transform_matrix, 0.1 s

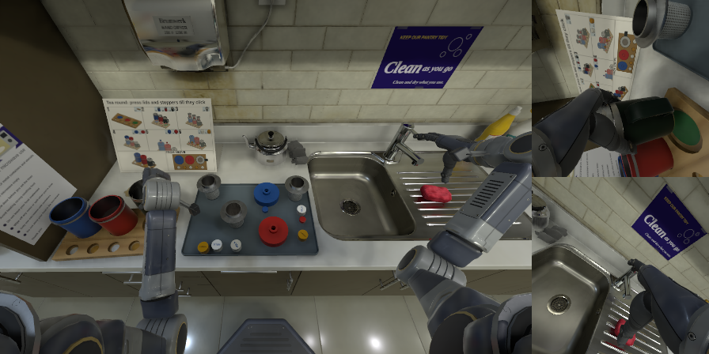R 540 -484 223, 21 0 -98, 98 1 21, 96, tips -12 -11 117, 26 138 102, 4 140 113, -16 134 108, -36 121 88. L 496 373 134, 3 75 -67, -100 4 0, 82, tips 15 2 126, 22 -96 126, 4 -96 125, -12 -95 122, -27 -94 107. Base. Head 0 49. Camera 112 0 651, 66 0 -75, 0 -100 0
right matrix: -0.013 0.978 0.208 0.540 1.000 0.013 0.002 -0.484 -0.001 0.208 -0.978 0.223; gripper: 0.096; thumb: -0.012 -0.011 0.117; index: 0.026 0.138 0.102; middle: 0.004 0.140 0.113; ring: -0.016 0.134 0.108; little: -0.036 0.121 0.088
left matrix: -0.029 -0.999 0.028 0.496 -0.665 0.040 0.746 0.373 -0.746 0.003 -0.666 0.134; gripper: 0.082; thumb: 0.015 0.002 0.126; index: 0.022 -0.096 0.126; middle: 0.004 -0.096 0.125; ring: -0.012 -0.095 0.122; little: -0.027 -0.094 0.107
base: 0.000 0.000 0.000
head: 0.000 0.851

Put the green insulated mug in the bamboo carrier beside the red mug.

right matrix: -0.013 0.978 0.208 0.540 1.000 0.013 0.003 -0.484 0.000 0.208 -0.978 0.223; index: 0.025 0.139 0.102; middle: 0.004 0.139 0.114; ring: -0.015 0.133 0.108
left matrix: 0.074 -0.993 -0.090 0.482 -0.654 -0.117 0.747 0.373 -0.752 0.003 -0.659 0.135; gripper: 0.067; thumb: 0.012 -0.043 0.123; index: 0.020 -0.070 0.126; middle: 0.005 -0.081 0.124; ring: -0.011 -0.088 0.122
